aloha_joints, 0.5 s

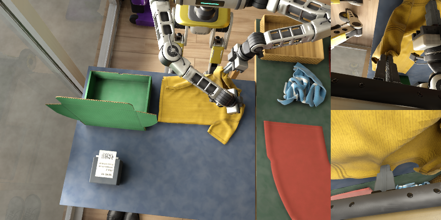R joints 79 -12 -104 51 118 -51 133, 434 210 18, -16 54 -83, -98 -16 9, 0. L joints 116 56 -113 138 -85 58 -8, 320 114 158, 13 -34 -93, 99 5 13, 4. Torso joints 378. Base. Camera 863 -106 1220, -29 -3 -96, -10 100 0
[2.032, 0.975, -1.977, 2.412, -1.487, 1.007, -0.147, 0.03, 1.375, -0.204, -1.822, 0.897, 2.055, -0.888, 2.323, 0.00, 0.378, 0.000, 0.000, 0.000]

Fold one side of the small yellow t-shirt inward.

[2.044, 1.050, -1.980, 2.375, -1.263, 1.088, -0.350, 0.01, 1.363, -0.213, -1.825, 0.880, 2.054, -0.889, 2.315, 0.00, 0.380, 0.000, 0.000, 0.000]
